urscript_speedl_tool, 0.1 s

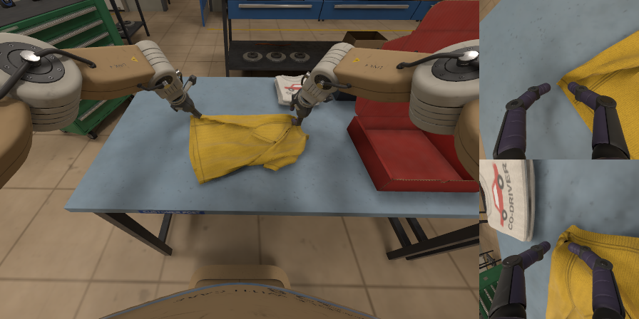R 205 444 564, 1 83 56, 9 55 -83, 28, tips 0 -22 146, 0 22 146. L -190 438 566, -1 84 55, 86 29 -42, 28, tips 0 22 146, 0 -22 146. Base. Head 0 52. Camera 483, 0 79 61, 100 0 0

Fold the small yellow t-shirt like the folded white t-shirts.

speedl(in_tool([0.000, -0.023, -0.052, -0.12, -0.01, 0.00]), a=5) # right
rq_move(196) # right
set_thumb([0.000, 0.000, 0.000]) # right
set_index([0.000, -0.010, 0.000]) # right
speedl(in_tool([0.018, -0.014, -0.066, -0.07, -0.18, -0.39]), a=5) # left
rq_move(198) # left
set_thumb([0.000, 0.000, 0.000]) # left
set_index([0.000, 0.000, 0.000]) # left
set_base([0.000, 0.000, 0.00])
set_head([0.00, 0.00])
